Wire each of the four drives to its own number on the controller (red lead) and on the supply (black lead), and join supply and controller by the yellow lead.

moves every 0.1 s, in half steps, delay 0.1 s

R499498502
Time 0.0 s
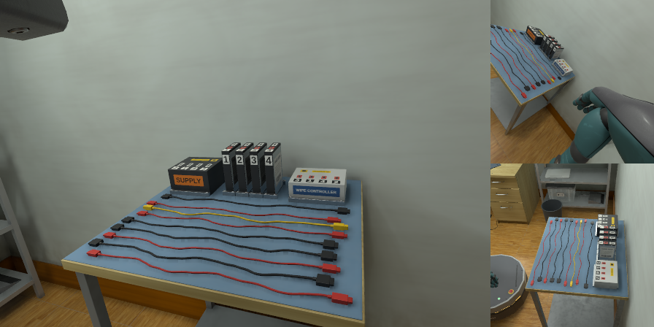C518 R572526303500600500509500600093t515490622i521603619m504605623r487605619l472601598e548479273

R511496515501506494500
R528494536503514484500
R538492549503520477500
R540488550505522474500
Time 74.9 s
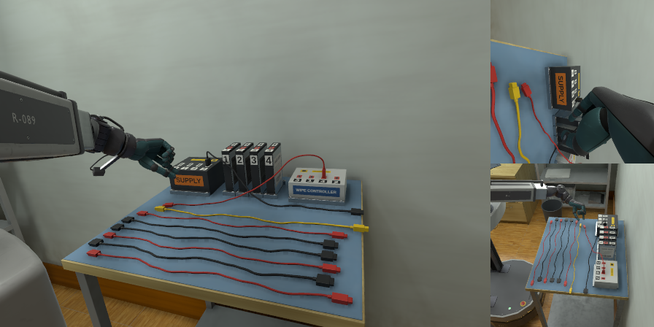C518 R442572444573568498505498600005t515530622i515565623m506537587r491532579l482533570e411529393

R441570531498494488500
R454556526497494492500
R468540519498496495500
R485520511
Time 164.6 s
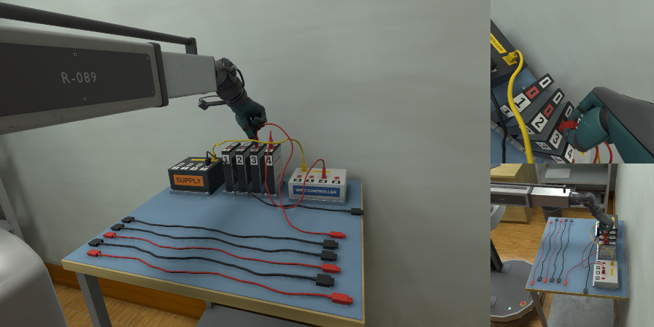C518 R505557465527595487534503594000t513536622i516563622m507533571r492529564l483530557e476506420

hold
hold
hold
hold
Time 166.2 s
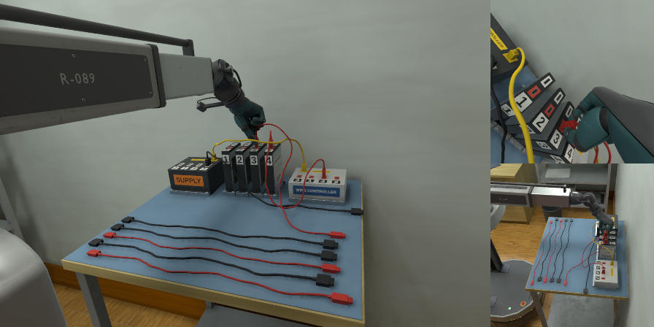C518 R505557465531594486534503594000t514537622i516563622m507533571r492529564l483530557e475507421

R501506498516510494500t504518493i503483495l501501501
R501512498513510495500t504522491i504478494m500500499
R500518500508508497500t504525489i504474492
R500520500505508498500t505528486i504471489
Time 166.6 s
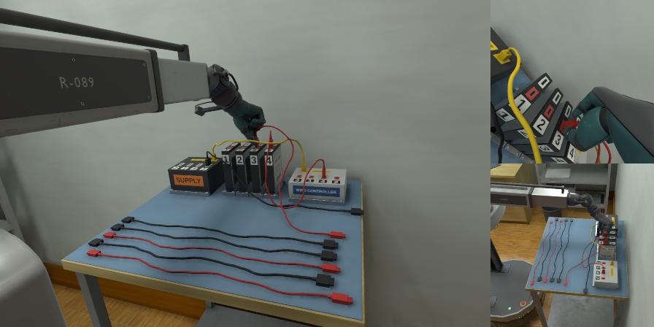C518 R505558465533594492540494591000t513539621i517563623m507533571r492529564l483531557e472509418

R502524501504506500500t506531484i502468487
R504522502504504500500t508531483i501468484l501500500
R504520500t511530483i504465482
R506520501t512530483
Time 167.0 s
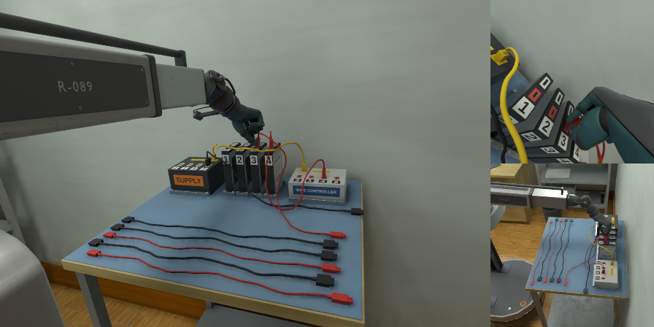C518 R504560465534594495543489590000t507546618i518559622m507533571r492529565l483531557e470513418

hold
hold
hold
hold
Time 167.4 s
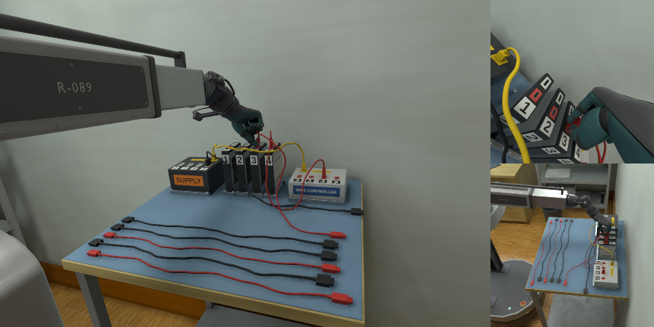C518 R504560465534594495543489590000t506546618i518559622m507533571r492529565l483531557e470513418

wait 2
R506512501495498502500t513527485i505467484l500500501
R504508502492492503500t511513494i502480493m500500505r499500503l500500502
R504506502489488504500t509491502i499500500m500501511r499501506l500501508
R502502501489490504500t508480503i498510501m500503515r499502512l500501512
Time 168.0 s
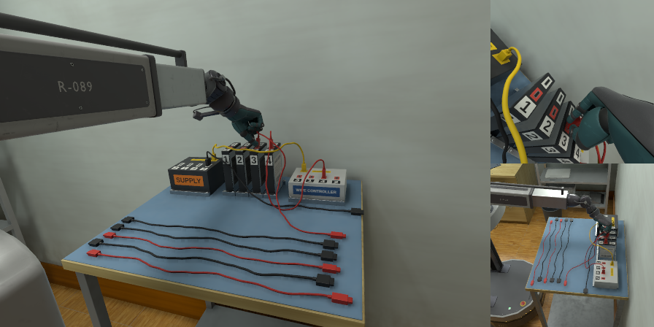C518 R504560465534594493541492591000t507546618i518559622m507533571r492529565l482531558e471512418

R502500501t508478503i497512501r499502511
R504496502497498501500t503484502i497513501m500503508r499502509l500501506
R506488502t502491501i498511500r500501505
R506482502t500498501i498508500r500501503l500501502
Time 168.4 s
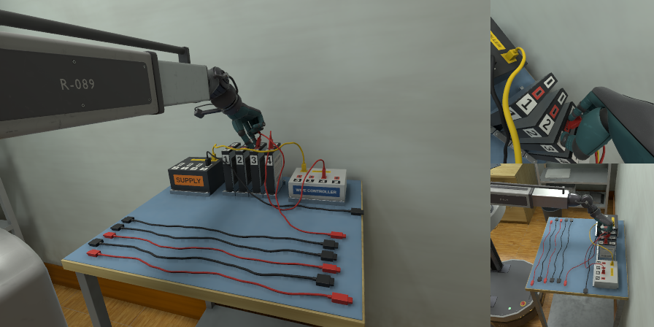C518 R504559465532594490537497593014t516524622i515570623m507536586r491532579l482532569e473509419

R504482502t499502500i500501500r500500499
R504484502i501497500
R502490501i501496500r500499498
R502496501
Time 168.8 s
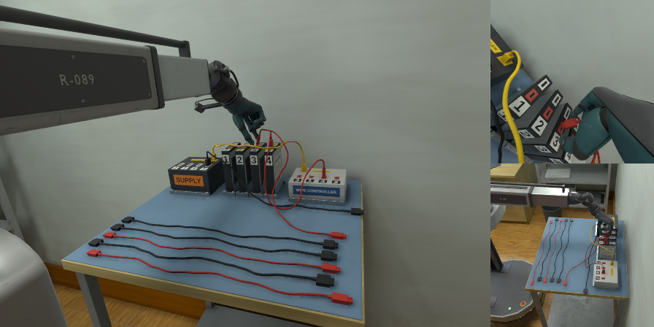C518 R504556465532594490537497593016t515524622i514573623m507537587r491532580l482532571e473507420

Ri500498500
Rr500500499
hold
hold
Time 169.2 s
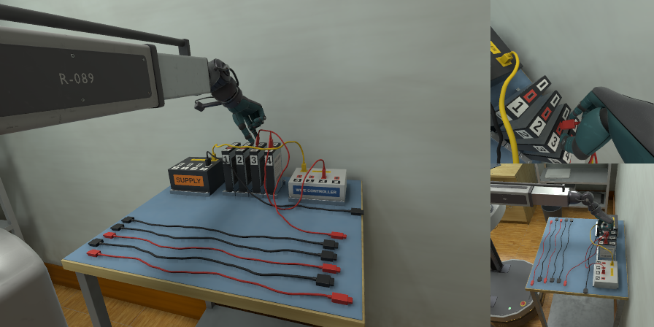C518 R504555465532594490537497593013t515525622i515570623m507537587r491531579l482532571e473506420

R506500501498484504500t500502500i500498500
R510502502495470507500
R512502503495466507500i500499500
R509502504495464507500
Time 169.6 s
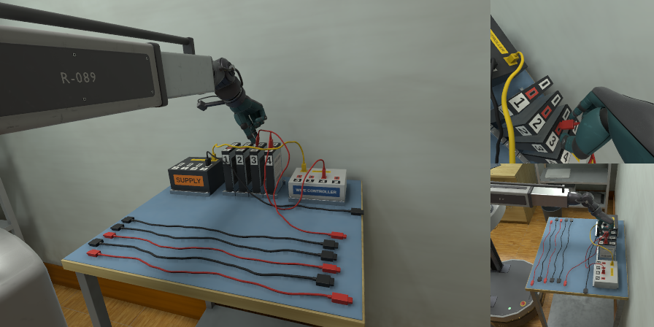C518 R505555466531595492523501597011t515526622i515568623m507537587r491532579l482532571e479506418

R509502504495466507500
R507502503495468507500
R506500501498480506500
R502500501
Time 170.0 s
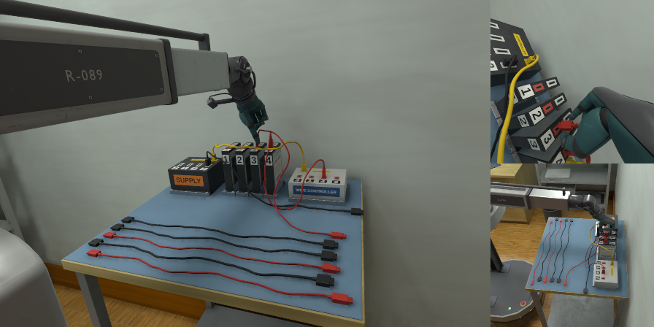C518 R507556467529596496500504600011t515527622i515568623m507537587r491532579l482532571e486505418

hold
hold
Rt499501500i500497500
Rt500504500i501494499
Rt500505500i501494499
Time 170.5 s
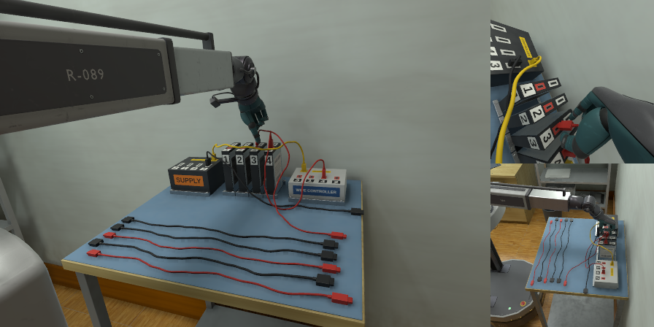C518 R507556467528596497497504600010t515527622i515568623m507537587r491532579l482532571e487505418

Rt500505500
Rt500504500i500501500
Rt500504500
Rt500504500i499503501
